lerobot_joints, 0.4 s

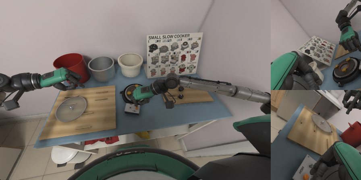R joints 54 64 -73 126 88 -42 -29, 337 -63 78, 0 17 -99, 18 97 17, 0, tips 21 44 80, 17 48 125, 6 44 74, -10 41 67, -22 38 59. L joints 4 48 5 114 111 -67 -58, 418 191 189, 18 -54 -82, -26 78 -57, 0, tips 21 -44 80, 18 -48 124, 6 -43 74, -10 -40 66, -22 -39 60. Torso joints 315. Base. Head -9 48. Camera 102 -12 515, 61 -10 -79, -16 -99 1
{"right_j1.pos": 54.1, "right_j2.pos": 64.1, "right_j3.pos": -73.4, "right_j4.pos": 126.2, "right_j5.pos": 87.9, "right_j6.pos": -41.8, "right_j7.pos": -29.2, "right_grip.pos": 0, "right_thumb_x.pos": 21.0, "right_thumb_y.pos": 44.5, "right_thumb_z.pos": 80.0, "right_index_x.pos": 17.1, "right_index_y.pos": 48.4, "right_index_z.pos": 124.6, "right_middle_x.pos": 6.3, "right_middle_y.pos": 43.9, "right_middle_z.pos": 74.1, "right_ring_x.pos": -10.2, "right_ring_y.pos": 40.5, "right_ring_z.pos": 66.6, "right_little_x.pos": -22.5, "right_little_y.pos": 38.3, "right_little_z.pos": 59.5, "left_j1.pos": 4.2, "left_j2.pos": 48.1, "left_j3.pos": 5.3, "left_j4.pos": 113.5, "left_j5.pos": 110.8, "left_j6.pos": -67.3, "left_j7.pos": -58.0, "left_grip.pos": 0, "left_thumb_x.pos": 20.8, "left_thumb_y.pos": -44.2, "left_thumb_z.pos": 80.3, "left_index_x.pos": 17.6, "left_index_y.pos": -47.5, "left_index_z.pos": 124.5, "left_middle_x.pos": 5.9, "left_middle_y.pos": -43.2, "left_middle_z.pos": 74.5, "left_ring_x.pos": -9.7, "left_ring_y.pos": -40.2, "left_ring_z.pos": 65.8, "left_little_x.pos": -22.4, "left_little_y.pos": -39.0, "left_little_z.pos": 59.8, "t1.pos": 315.1, "forward.pos": 0.0, "left.pos": 0.0, "turn_left.pos": 0.0, "pan.pos": -9.0, "tilt.pos": 48.5}

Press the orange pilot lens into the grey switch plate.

{"right_j1.pos": 47.0, "right_j2.pos": 65.9, "right_j3.pos": -70.3, "right_j4.pos": 121.5, "right_j5.pos": 106.7, "right_j6.pos": -35.6, "right_j7.pos": -49.1, "right_grip.pos": 0, "right_thumb_x.pos": 21.8, "right_thumb_y.pos": 44.7, "right_thumb_z.pos": 80.6, "right_index_x.pos": 16.7, "right_index_y.pos": 47.8, "right_index_z.pos": 124.2, "right_middle_x.pos": 5.6, "right_middle_y.pos": 43.9, "right_middle_z.pos": 74.8, "right_ring_x.pos": -10.1, "right_ring_y.pos": 39.8, "right_ring_z.pos": 66.7, "right_little_x.pos": -22.5, "right_little_y.pos": 38.3, "right_little_z.pos": 59.3, "left_j1.pos": 4.2, "left_j2.pos": 48.1, "left_j3.pos": 5.3, "left_j4.pos": 113.5, "left_j5.pos": 110.8, "left_j6.pos": -67.3, "left_j7.pos": -58.0, "left_grip.pos": 0, "left_thumb_x.pos": 20.7, "left_thumb_y.pos": -44.3, "left_thumb_z.pos": 80.3, "left_index_x.pos": 17.5, "left_index_y.pos": -47.5, "left_index_z.pos": 124.4, "left_middle_x.pos": 6.7, "left_middle_y.pos": -43.0, "left_middle_z.pos": 74.4, "left_ring_x.pos": -9.7, "left_ring_y.pos": -40.2, "left_ring_z.pos": 65.7, "left_little_x.pos": -22.4, "left_little_y.pos": -39.0, "left_little_z.pos": 59.7, "t1.pos": 315.1, "forward.pos": 0.1, "left.pos": -0.1, "turn_left.pos": 0.0, "pan.pos": -9.0, "tilt.pos": 48.5}
